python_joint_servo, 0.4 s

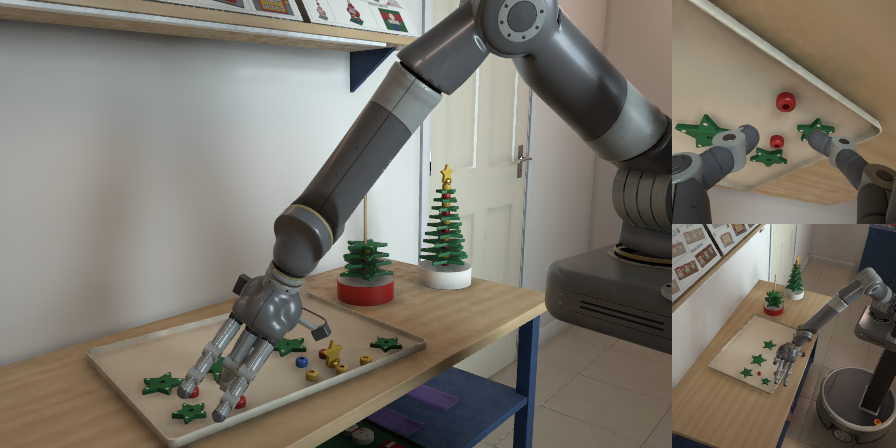R joints -75 45 -24 103 24 11 -93, 466 529 69, 38 27 -88, -59 81 -1, 48, tips 0 -37 176, 30 122 159, 0 34 178, -30 125 157. Torso joints 731. Base. Camera -318 916 482, 78 -59 -20, -60 -80 -1
arm.servo_j([-1.309, 0.787, -0.411, 1.801, 0.423, 0.194, -1.622])
arm.gripper.move(0.048)
arm.move_thumb(0.000, -0.037, 0.176)
arm.move_index(0.030, 0.122, 0.159)
arm.move_middle(0.000, 0.034, 0.178)
arm.move_ring(-0.030, 0.125, 0.157)
torso.move(0.731)
base.move(0.000, 0.000, 0.000)

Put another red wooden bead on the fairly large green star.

arm.servo_j([-1.290, 0.793, -0.390, 1.804, 0.429, 0.169, -1.623])
arm.move_index(0.030, 0.126, 0.156)
arm.move_middle(0.000, 0.035, 0.178)
